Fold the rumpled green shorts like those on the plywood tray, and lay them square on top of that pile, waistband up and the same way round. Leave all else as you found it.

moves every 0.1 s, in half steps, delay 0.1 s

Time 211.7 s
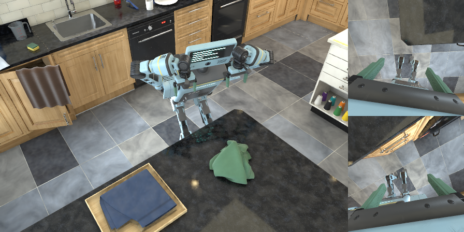C543 R505775596500600499406500465110e434744616 L584773613499600499406499465110e637756656

hold
R500496500 L500496500
R500486503e500484507 L498486501e498488501
R500474503e500468513 L500474503e498474504
R500464503e500458513 L500464503e498462507
R500456500e503454513 L500456500e495456506
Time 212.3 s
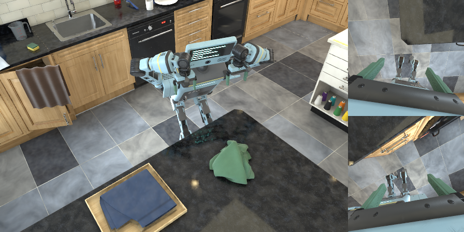C543 R505769596500600499406500465110e434738618 L584767614500600499406499465110e637750657

R500448500e504450515 L500448500e490452507
R500450500e503452513 L500448500499500498500e492454506
R500452500499500498500e503454510 L500452500e492456506
R500456500e502456509 L500456500e495458506
R500456500e502456509 L500458500e495458506
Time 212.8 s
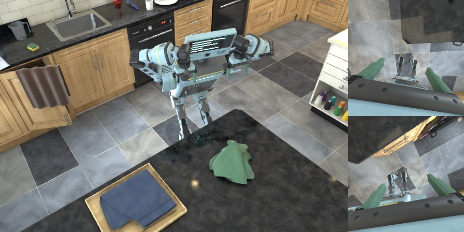C543 R505756596501600499406500465110e435725622 L584754614500600499406500465110e634738659

R500456500e505456509 L500456500e495458506
R500460500e503458508 L500460500e496460505
R500462500e503458508 L498460501e496460505
R500460500e502456509 L500458500e496460505
R500458500e502454509 L500458500e498458507
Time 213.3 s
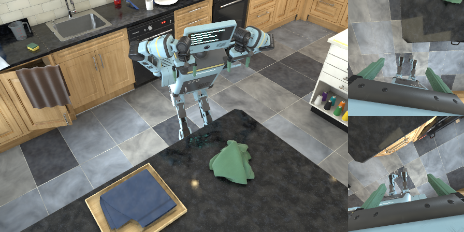C543 R505744597501600499406500465110e436713624 L584742614500600499406500465110e633726660

R500456500498500501500e502454509 L500458500e496458505
R500458500e502454509 L500458500e496458505
R500456500e503452510 L500456500e496458505
R500458500e503452510 L500458500e496458505
R500464500e502454509 L500464497e498462504
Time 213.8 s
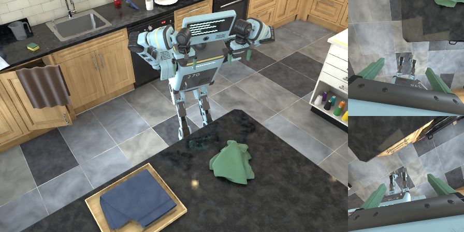C543 R505732597500600498406499465110e436700626 L584731614500600499406500465110e632715662

R500478497503500500500e499456506 L500476497e502466506
R502490496e501472502 L502490496501500502500e502480503
R502500496 L502502496
hold
hold
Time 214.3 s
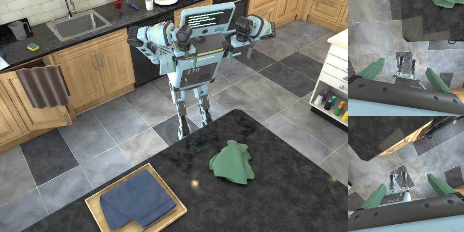C543 R505730596500600500406500465110e437694627 L584729613499600500406499465110e632711662

hold
hold
B501499500
B503497502
B505493504
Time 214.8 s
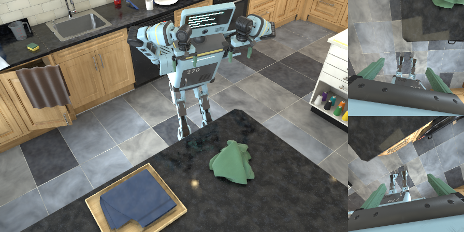C543 R505730596500600499406500465110e437694627 L584728613499600499406499465110e632710662

B509489505
B512485507
B515482509
B518479510
B521476512
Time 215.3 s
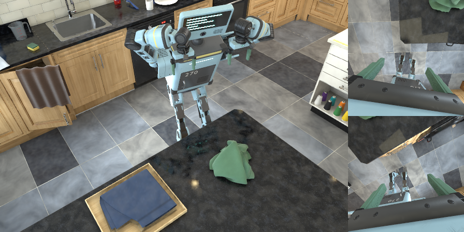C543 R503730587500600499407500462110e434694618 L581728606499600499407499462110e629710657

B524473514
B526470515
B527468515
B529466517
B531464518
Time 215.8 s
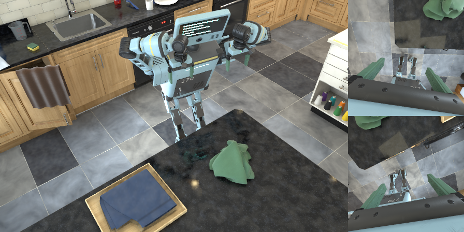C543 R499730565500600499410500457110e428694590 L576728589500600499410499457110e620710642

B532463518
L500500497 B532462518
B533462519
B533462519
B532462519
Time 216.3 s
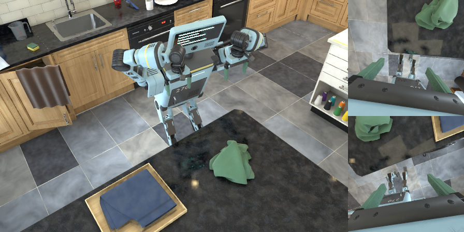C543 R496730543500600499413500451110e425694566 L572728571500600499413499451110e613710629

B532463519
B531464518
B530465517
B528467516
B526469515
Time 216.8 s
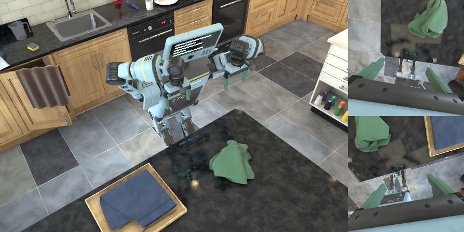C543 R495730518500600499416500445110e422694536 L568728552500600499416499445110e605710612

B524472514
B522475513
B519478511
B516481510
B514484508
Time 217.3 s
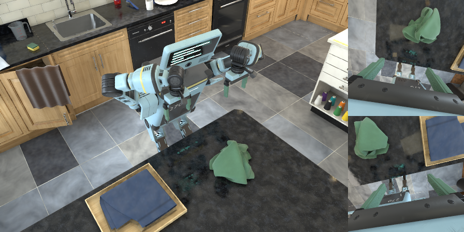C543 R496730501500600499419500441110e421694514 L567728538500600499419499441110e600710599

B511487506
B507491504
B503495502
hold
hold
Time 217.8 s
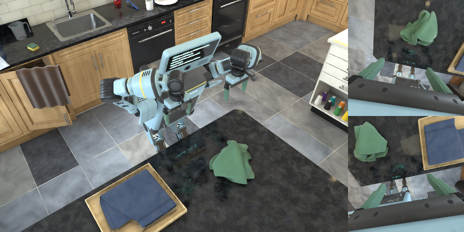C543 R495730495500600499420500440110e421694505 L566728533500600499420499440110e598710594

hold
hold
hold
hold
hold
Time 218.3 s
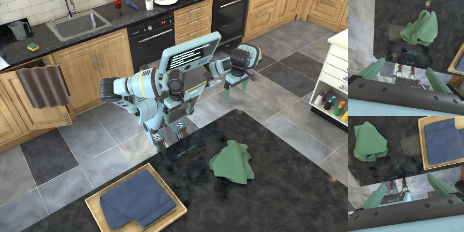C543 R496730495500600499420500440110e421694506 L566728533500600499420499440110e598710594

L503516500499500498500e503496510
L504534499498500497500e510498520
L506552498495500496500e519510521
L507566500495502496500e526522518
L509578498494502495500
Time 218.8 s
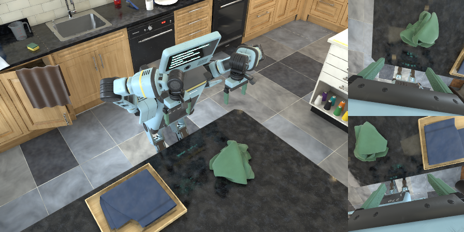C543 R495730495500600499420500440110e421694505 L567737533502600496420499440110e600711597

L510580497491500495500
L510584497494500495500
L510582497494502495500
L510582497491502495500e523530513
L509582498491500495500e519526511
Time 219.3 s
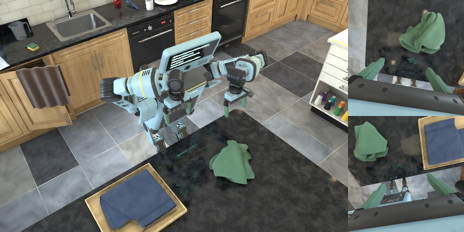C543 R496730495500600499420500440110e421694505 L570759532507599490419500441110e608720600

L509578498494500495500
L509568498494500495500e518536501
L506558498495500496500e515536496
L504540499496502498500
L503522500
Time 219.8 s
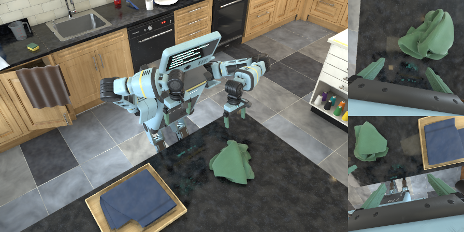C543 R496729495500600499420500440110e421694505 L572777531512598484419500441110e613729601

L500506500499500498500
hold
hold
hold
R498500497
R491498492499504498500
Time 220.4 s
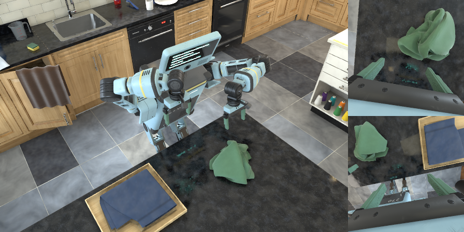C543 R496730495500600499420500440110e421694505 L572779531512598483419500441110e614730601

R479496483498510497500 L500500500
R469494473496514495500e467506510
R459492466497518492500e457508513
R447492460497522490500e447512513
R437494455497524490500e440518514
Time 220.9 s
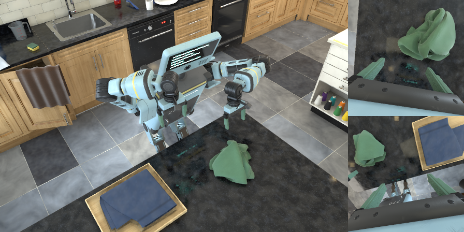C543 R489728489504600497414502448110e414696507 L572779532512598483419500441110e614730601

R429498451496526488500e434524513
R421502450497528487500e428532515
R415508449501530484500e425540515
R412520452503530485500e426550512
R415530455505530484500e427558511
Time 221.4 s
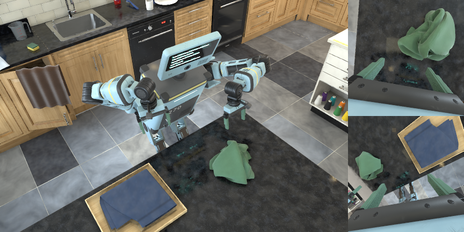C543 R469728476515599493405513471110e396703510 L572779532512598483419500441110e614730601

R420540458507528482500e431568508
R429550461508524481500e438576502
R440560465511522481500e446580496
R456568469512518483500e455584491
R472572474513514485500e468584484
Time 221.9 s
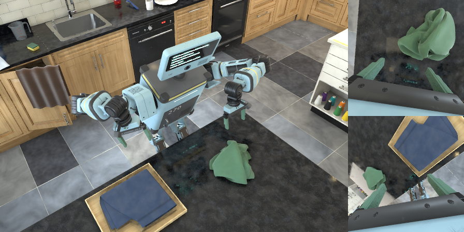C543 R449740465531595494405531497110e378723511 L572779532512598483419500441110e614730601

R490576477513508485500e479586479
R507574482512504486500
R521572489511502489500e499576473
R535566493513498490500e510570467
R545558496511494491500e518566461
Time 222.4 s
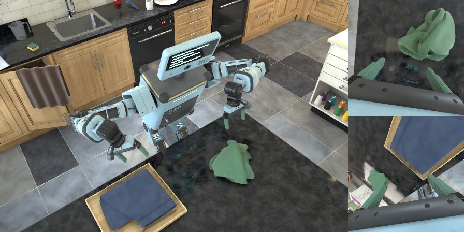C543 R448761459545589504411545509110e374749504 L572779531512598483419500441110e614731601

R550552499508492494500
R554544504506492495500e525548463
R555538508505492496500e527540466
R552528508503492498500e528530471
R546522507502492499500e528524474
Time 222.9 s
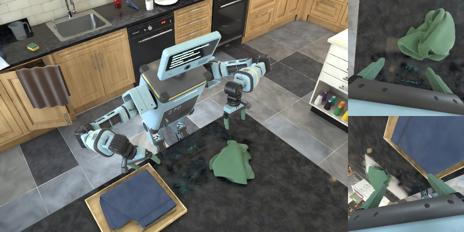C543 R462774460549586513413549506110e381762494 L572779531512598483419500441110e614730601

R539516508502492499500e524514479
R530514507502494499500e518510484
R522508506500496500500e510506490
R514504505e511506491
hold
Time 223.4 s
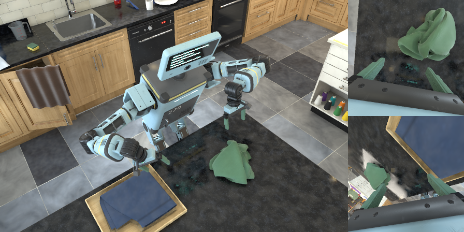C543 R470778461549586517413549502110e386764490 L572779532512598483419500441110e614731601

hold
hold
hold
R510502507496496501500
R524504514492492503500
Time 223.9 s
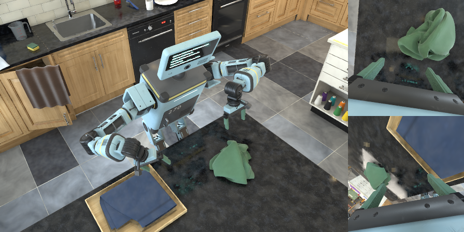C543 R471778462549586517413549501110e387765490 L572779531512598483419500441110e614730602

R539506521489488509500
R548508526486486511500
R556510530484484512500
R561512534483482513500
R563510532481482512500
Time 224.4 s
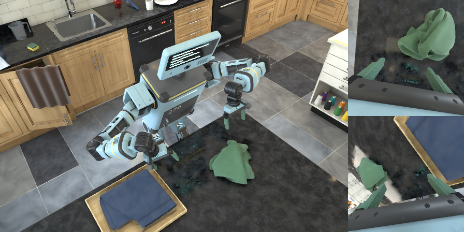C543 R483780468539591512410540484110e401770480 L572779531512598483419500441110e614730601

R563510532481482512500e574504465
R561510534481482512500e572488469
R561510534481482512500e566474474
R561508534481482512500e567464479
R561510534483482513500e571460481
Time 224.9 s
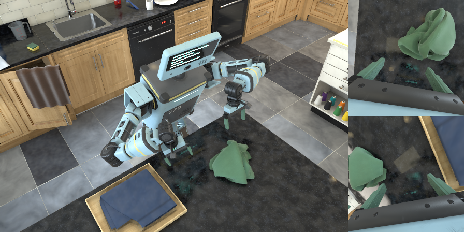C543 R500783477526596501410525463110e421766473 L572778531512598483419500441110e614730601

R563510532483482513500e573456484
R562510531481482512500e573452489
R558508529481484512500e572454495
R552508528486484511500e568458500
R543506523489488509500e552462502
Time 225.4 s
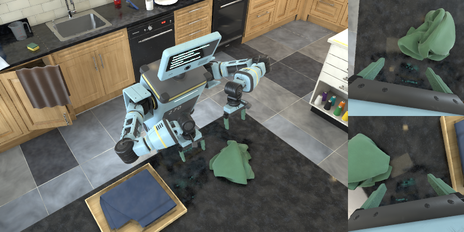C543 R515785485516598489415508448110e437757470 L572779531512598483419500441110e614730601

R531504517491492505500e541474504
R516502508494496502500
R504500502498498501500
hold
hold
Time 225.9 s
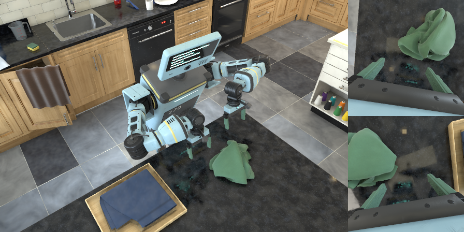C543 R522786488512598483419500442110e446751471 L572779532512598483419500441110e614730601

R509504508500500500460
R519510518500500500460
R528518526500500500460
R534524532500500500468
R540528532
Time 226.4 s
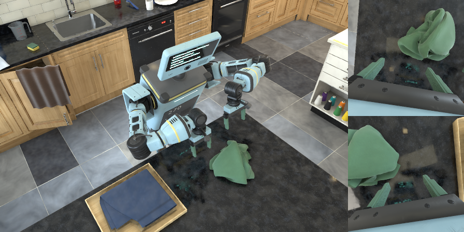C543 R525788492512598483419500441080e450752471 L572779532512598483419500441110e614730601

R540532532
R539536528
R536540523
R532540518
R528542514
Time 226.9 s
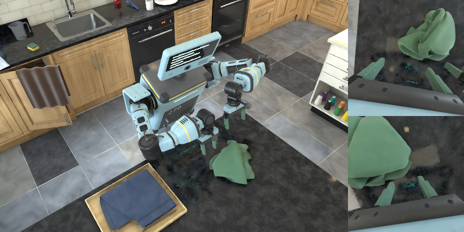C543 R536798500512598483419499441062e463756473 L572779532512598483419500441110e614730601

R526544510
R525548506
R522548503
R519546498
R515538496
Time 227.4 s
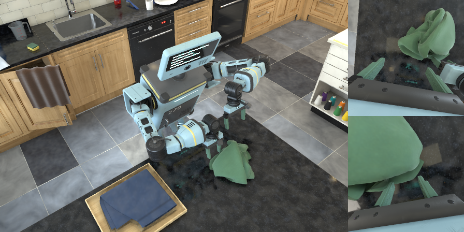C543 R543810502511598483419499442062e469762475 L572779531512598483419500441110e614730601

R509528495
R505516496
hold
hold
hold
R502504499
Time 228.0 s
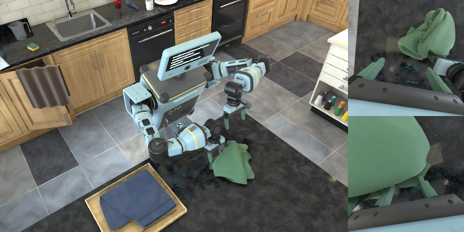C543 R545816501512598483419500441062e470766476 L572779532512598483419500441110e614730601

R502508496
R502512496
R502510496
hold
R502504499
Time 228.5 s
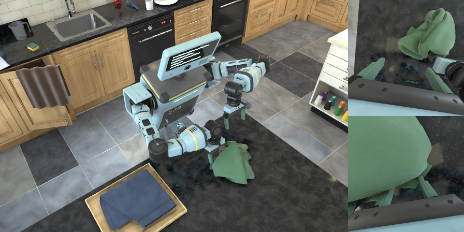C543 R546818500512598483419500441062e470766476 L572779532512598483419500441110e614730601

R500504500500500500500
hold
hold
R500506500
R500508500
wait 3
R499510498
R499512498
hold
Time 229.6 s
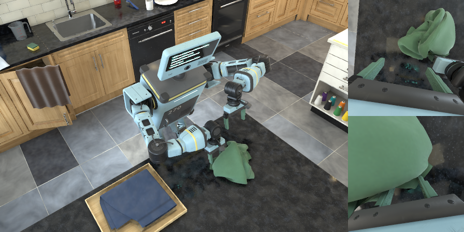C543 R546818500513598483419501441062e470767476 L572779532512598483419500441110e614730601

hold
R499510498500500503490
R499508498500500503490
R499508498500500503490
hold
hold
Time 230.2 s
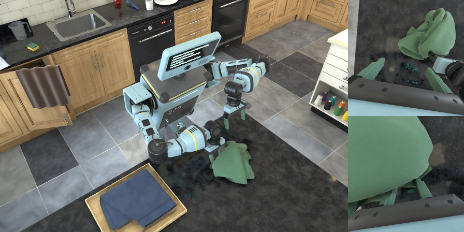C543 R546818501514598484419501441048e470767476 L572779532512598483419500441110e614730601

hold
hold
R498508497498500504490
hold
R497508500500500503497
hold
